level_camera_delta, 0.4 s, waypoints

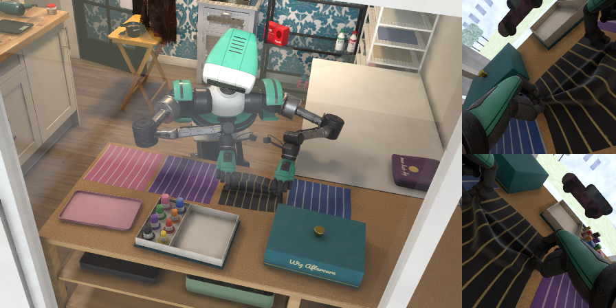R 72 1160 1386, 0 100 -2, 3 -2 -100, 9, tips 16 36 124, 22 60 125, 5 59 125, -10 40 66, -21 39 60. L 265 1161 1356, 0 100 -1, 30 1 95, 0, tips 16 -43 123, 21 -57 125, 4 -53 123, -10 -40 66, -22 -39 60. Base. Camera 1993, 4 59 81, 100 -7 0

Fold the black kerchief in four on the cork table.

R493498509501504500525t499486501i501511500m501512501r500500500l500500500 L500500500500500500500t504488495i500506498m500502499r500500499l500500500 B500500500
